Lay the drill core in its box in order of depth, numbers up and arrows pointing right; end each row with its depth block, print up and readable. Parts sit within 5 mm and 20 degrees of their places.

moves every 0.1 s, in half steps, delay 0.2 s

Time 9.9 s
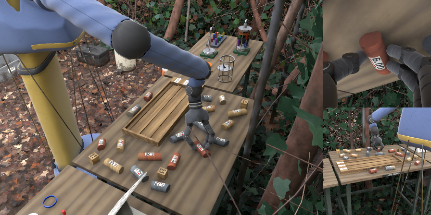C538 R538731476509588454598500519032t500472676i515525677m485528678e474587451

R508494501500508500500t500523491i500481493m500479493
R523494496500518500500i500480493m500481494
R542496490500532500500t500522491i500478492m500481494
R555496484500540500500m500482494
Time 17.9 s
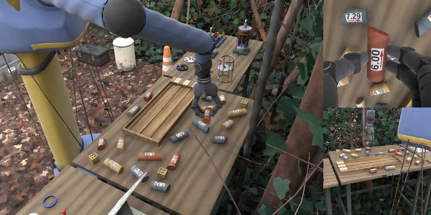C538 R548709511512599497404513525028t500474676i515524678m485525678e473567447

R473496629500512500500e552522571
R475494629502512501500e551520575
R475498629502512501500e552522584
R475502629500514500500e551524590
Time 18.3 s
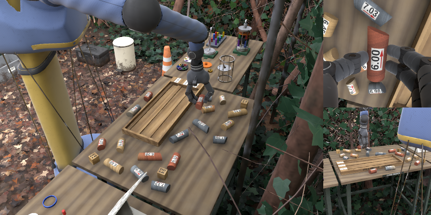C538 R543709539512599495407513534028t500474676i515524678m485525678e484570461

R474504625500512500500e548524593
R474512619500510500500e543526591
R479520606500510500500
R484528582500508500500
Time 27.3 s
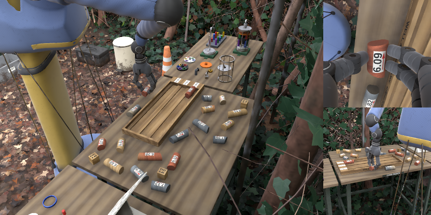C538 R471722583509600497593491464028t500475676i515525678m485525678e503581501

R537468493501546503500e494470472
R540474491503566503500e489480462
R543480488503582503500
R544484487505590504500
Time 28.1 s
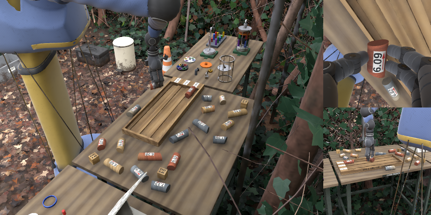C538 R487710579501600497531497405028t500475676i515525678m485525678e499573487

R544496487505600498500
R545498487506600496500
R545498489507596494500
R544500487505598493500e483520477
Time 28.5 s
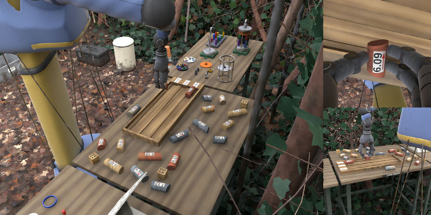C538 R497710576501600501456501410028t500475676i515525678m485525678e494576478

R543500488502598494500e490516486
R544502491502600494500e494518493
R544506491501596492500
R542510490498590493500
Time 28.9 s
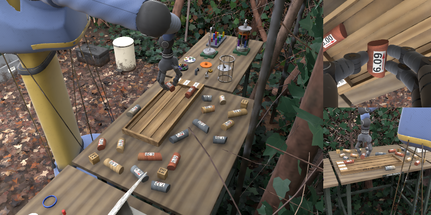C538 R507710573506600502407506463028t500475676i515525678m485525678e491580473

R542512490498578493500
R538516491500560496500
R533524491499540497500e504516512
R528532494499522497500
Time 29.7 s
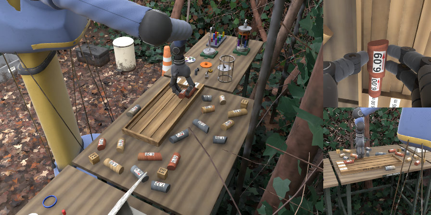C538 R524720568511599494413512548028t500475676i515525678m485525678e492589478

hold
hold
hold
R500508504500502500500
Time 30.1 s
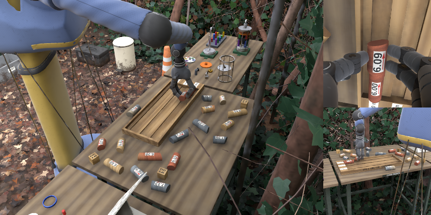C538 R524723568511599494413513548028t500475676i515525678m485525678e491591478

R503520508
R503522510
R503518510
R502510507
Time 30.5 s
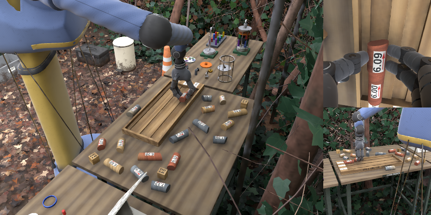C538 R525726569511599494413512549028t500475676i515525678m485525678e492593479

R500502504
hold
hold
R497498501t500519493i500484495m500484495
R497498503t500507498i500494498m500494498
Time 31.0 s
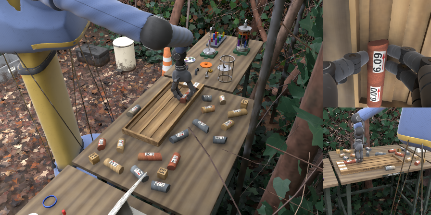C538 R526729570511599494413512549028t500475676i515525678m485525678e492595481

R497496503t500499500i500501500m500501500
R497492503t500498500i500502500m500502500
R497478501t500497500i500503500m500503500
R494460498
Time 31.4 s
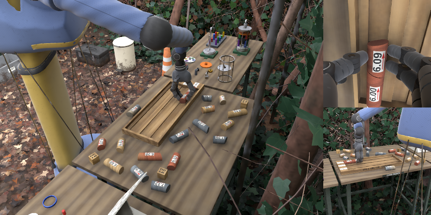C538 R526729570511599494413512549031t500473676i515526678m485526678e492595481

R486444480500502500500i500503500m500503500
R475436459500506500500t500499500e482460451
R462448436501518503500t500499500e470462433
R455464421501532503500t500499500
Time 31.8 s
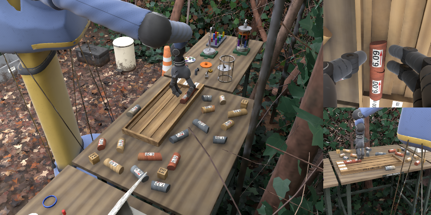C538 R524720567511599494414513550037t500470676i515529678m485529678e491591477

R454478412501550503500
R454484412502564505500
R453490410504574506500t500499500
R456496408505582504500e429500417
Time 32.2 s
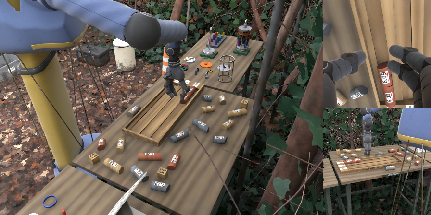C538 R514713549508599493432511573038t500469676i515530678m485530678e482585462

R457498405506586502500e422494417
R461496406506584502500
R461496406506584502500
R461498404506586500500
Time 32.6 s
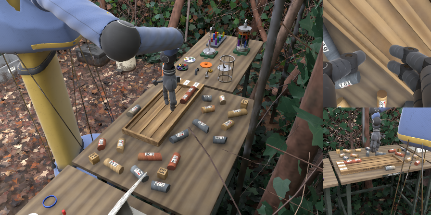C538 R505712528502600495487506599039t500468676i515530678m485530678e467585444

R464498403505586498500
R467496402505584498500e396486431
R470496403505584498500e400484441
R475498403504584495500e399482445
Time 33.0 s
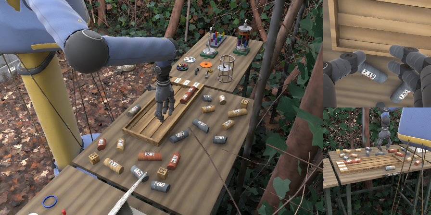C538 R497712507500600499550501586039t500468676i515530678m485530678e445584426

R477498402502584494500
R484500402502584494500
R501502402502584494500
R522506403500582494500
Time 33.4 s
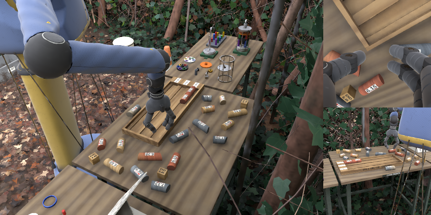C538 R492712485503600501592497539039t500468676i515530678m485530678e424580414

R540514412500572494500e479494492
R552518425498560495500
R552522443497544497500
R541526460499528497500
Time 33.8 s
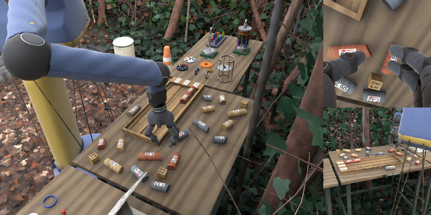C538 R498715464507600499598493481039t500468676i515530678m485530678e413578410

R528524476499514497500
R512520490
R505510498
R499500502499500497500
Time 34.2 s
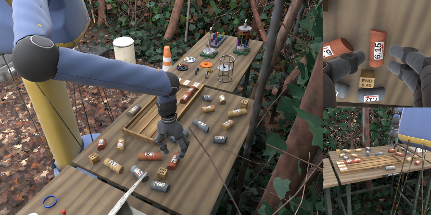C538 R507721456508600497593492463039t500468676i515530678m485530678e417581412

hold
hold
hold
hold
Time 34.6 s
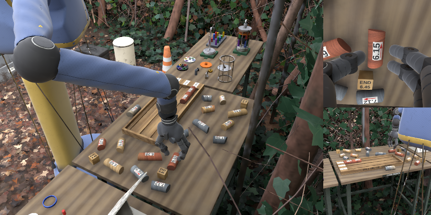C538 R507722456509600497592491463039t500468676i515530678m485530678e417582412

R498502493506498513500
R499506485510498525500
R500514489507500520500
R500522496503500510500
R496526499
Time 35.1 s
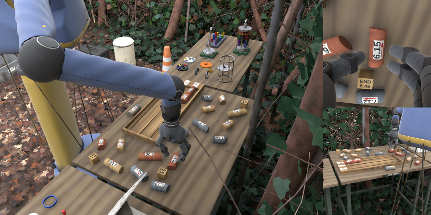C538 R507723454500600501593501464039t500468676i515530678m485530678e422583414

R497526501
R497522501
R497514503
R499506504
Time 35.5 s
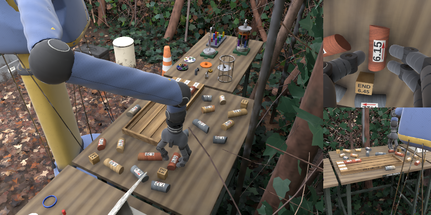C538 R507730453495600502593505464039t500468676i515530678m485530678e425586416

hold
hold
hold
Rt500507500i500495500m500495500
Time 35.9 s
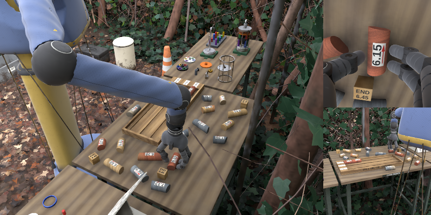C538 R507732453495600502593505464039t500468676i515530678m485530678e426587416

Rt500510500
Rt500504500i500495500m500495500
Rt500503499i500496499m500497499
Rt500513495i500488496m500488496
Rt500524490i500481493m500481493
R497486501t500527488i500479492m500479492
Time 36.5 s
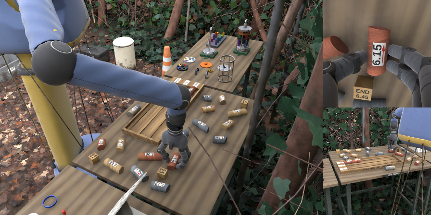C538 R507732453495600502593505464031t500473676i515527678m485527678e426587416

R497468501i500479493m500479493e499486497
R495444509t500526489e492476493
R489420517e485468488
R478418536500490500500e483476489
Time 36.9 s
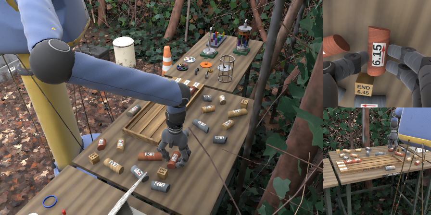C538 R507728453495600502593505464028t500475676i515526678m485526677e425585416

R463432563499476502500e489484494
R457454586499456502500e507494503
R458472595501436503500e521496508
R464480600500418504500
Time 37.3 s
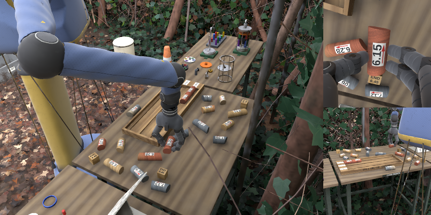C538 R501713463496600501597504476028t500475676i515526678m485526677e421579413

R467488603499406504500
R475494606499402504500
R482494609499400504500e573512538
R492494612499398504500e583510546
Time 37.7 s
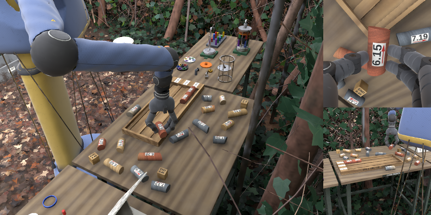C538 R493710485495600497592506539028t500475676i515526678m485526677e428579416

R501496611499398504500e586514554
R513498607497400503500e587516559
R520498606497398501500e587512565
R529496603497400501500e580510565
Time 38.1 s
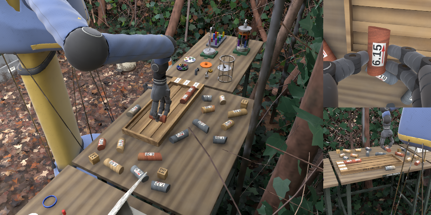C538 R493710508497600492538509592028t500475676i515526678m485526677e446582426

R537496600498400499500e573508566
R542502597498402499500e569506567
R548506593498404499500e561506564
R552510588498414499500e554510561
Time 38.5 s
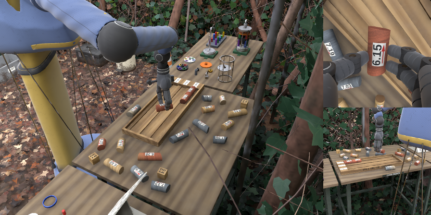C538 R501710530504599490463511592028t500475676i515526678m485526677e465585442

R555516585501430498500e548512561
R550528572501452498500
R539536555501474498500
R523540534501488498500
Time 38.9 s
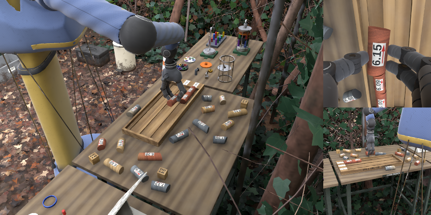C538 R513714549509599493418512556028t500475676i515526678m485526677e479586457

R507534515
R497520503
R498506499
hold
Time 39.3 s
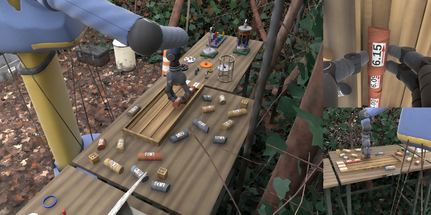C538 R517723556510599494413512548028t500475676i515526678m485526677e483592465

hold
R500508504
R504518506
R503520508
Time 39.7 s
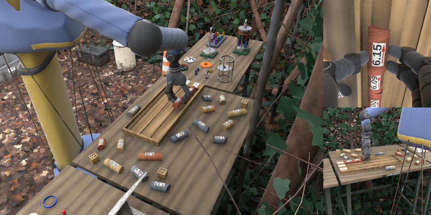C538 R518723556511599494413512548028t500475676i515526678m485526677e483593465

R503516510
R502510507
R500504506
R499498504
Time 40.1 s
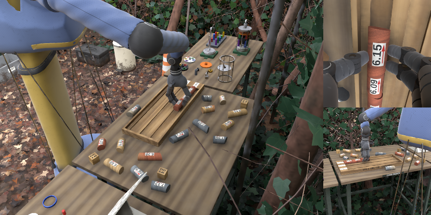C538 R519728557510599494413512549028t500475676i515526678m485526677e484596467

hold
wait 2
R499498504t500513496i500489497m500489497
R497498503t500500499i500499500m500499500
R497496503t500499500i500501500m500501500
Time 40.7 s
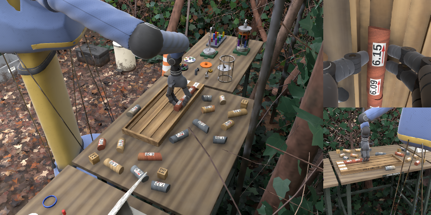C538 R519729557511599494413512549028t500475676i515526678m485526677e484596468

R497490503t500498500i500503500m500503500
R497476501t500498500
R494460500e501478492
R477444487t500497500i500501500m500501500e493464474
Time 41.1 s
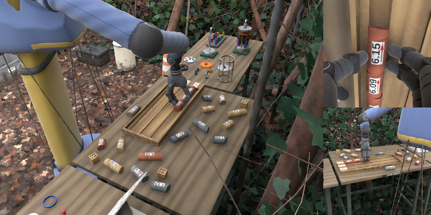C538 R519728558511599494413512548033t500473676i515528678m485528678e484596468

R454436470500498500500i500501500m500501500
R427444449500494500500t500498501
R407462435499490502500
R399478428497488501500e433484417
